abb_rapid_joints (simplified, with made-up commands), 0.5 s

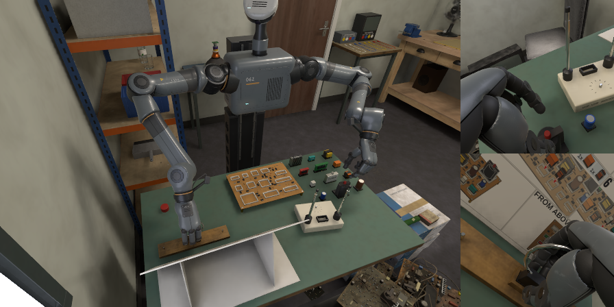R joints 55 94 -91 110 40 -28 64, 557 -413 45, -1 -8 -100, 100 2 -2, 17, tips 17 30 123, 25 63 125, 6 63 125, -14 63 121. L joints 6 78 -19 130 66 -49 51, 505 230 126, -10 -40 -91, -99 8 8, 22, tips 17 -20 124, 26 -72 125, 6 -44 75, -13 -40 67. Torso joints 691. Base. Camera 1051 -419 797, -74 21 -63, 28 96 -1
T_ROB_R: MoveAbsJ [55.4,94.0,-90.7,110.5,39.5,-27.9,63.8], v10, fine, tool0;
T_ROB_R: g_MoveTo 16.6;
T_ROB_R: Set_thumb [17.1,29.6,123.3];
T_ROB_R: Set_index [24.9,62.9,124.6];
T_ROB_R: Set_middle [5.6,62.5,124.6];
T_ROB_R: Set_ring [-14.0,62.9,121.0];
T_ROB_L: MoveAbsJ [5.7,78.3,-18.5,129.5,65.8,-48.8,51.3], v10, fine, tool0;
T_ROB_L: g_MoveTo 21.6;
T_ROB_L: Set_thumb [16.7,-20.0,123.6];
T_ROB_L: Set_index [25.8,-72.4,125.2];
T_ROB_L: Set_middle [5.6,-43.8,74.9];
T_ROB_L: Set_ring [-13.1,-40.4,66.5];
Set_torso [691.0];
Set_base [0.0,0.0,0.0];

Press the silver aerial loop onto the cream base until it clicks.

T_ROB_R: MoveAbsJ [55.3,93.9,-90.7,110.3,39.6,-27.8,63.8], v10, fine, tool0;
T_ROB_R: g_MoveTo 0.0;
T_ROB_R: Set_thumb [18.1,46.8,118.1];
T_ROB_R: Set_index [24.1,51.5,122.0];
T_ROB_R: Set_middle [5.6,55.6,123.1];
T_ROB_R: Set_ring [-13.7,55.1,121.1];
T_ROB_L: g_MoveTo 21.7;
T_ROB_L: Set_thumb [16.6,-19.3,123.7];
T_ROB_L: Set_index [25.8,-72.5,125.2];
T_ROB_L: Set_middle [5.6,-43.8,75.0];
T_ROB_L: Set_ring [-13.2,-40.4,66.6];
